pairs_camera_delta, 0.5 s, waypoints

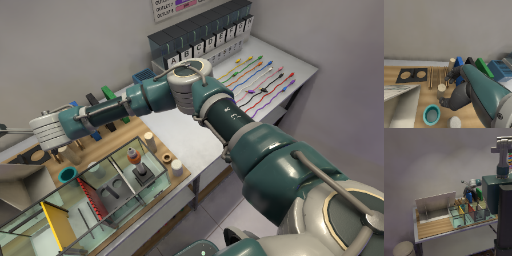R -428 48 597, -41 63 66, -30 -78 55, 45, tips 15 17 125, 24 77 125, 6 77 125, -10 40 66, -21 39 60. Base. Head -28 54. Camera 703, 0 -58 -81

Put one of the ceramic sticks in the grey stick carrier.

position x=-26 y=+6 z=+43 rotation rx=-1.0 ry=-0.8 rz=+7.1 grip=-1 thumb thumb_x=+0 thumb_y=+0 thumb_z=+0 middle middle_x=+0 middle_y=+0 middle_z=+0 ring ring_x=+0 ring_y=+0 ring_z=+0 little little_x=+0 little_y=+0 little_z=+0 | base forward=+0 left=+0 turn_left=+0.0 | head pan=-1.0 tilt=-0.2
